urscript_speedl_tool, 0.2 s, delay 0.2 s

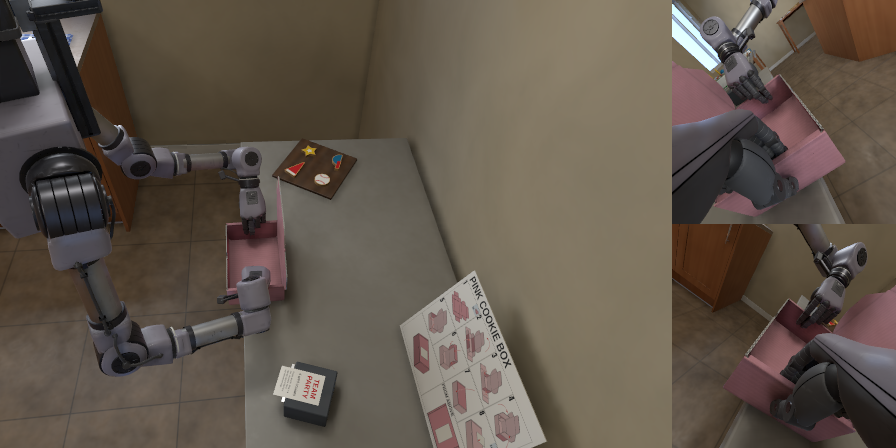R -145 1201 745, -1 100 7, -11 -7 99, 8, tips 15 34 125, 21 58 125, 5 57 127, -11 40 66, -27 37 60. L -180 1200 983, 1 100 -7, -19 7 98, 11, tips 15 -33 124, 21 -58 126, 5 -58 126, -11 -40 66, -27 -37 60. Base. Camera 1252, 6 76 65, 100 -8 0

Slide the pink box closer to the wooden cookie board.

speedl(in_tool([-0.030, 0.036, 0.001, 0.00, 0.00, 0.04]), a=5) # right
rq_move(255) # right
set_thumb([0.002, 0.058, -0.017]) # right
set_index([0.002, -0.001, -0.007]) # right
set_middle([0.000, -0.030, -0.010]) # right
set_ring([0.000, 0.000, -0.007]) # right
set_little([0.001, 0.000, -0.008]) # right
speedl(in_tool([-0.039, 0.031, -0.001, 0.00, 0.00, 0.02]), a=5) # left
rq_move(239) # left
set_thumb([0.000, -0.012, 0.001]) # left
set_index([-0.002, -0.010, -0.002]) # left
set_middle([0.000, 0.000, 0.000]) # left
set_ring([0.000, 0.000, 0.000]) # left
set_little([0.000, 0.000, 0.000]) # left
set_base([0.000, 0.000, 0.00])
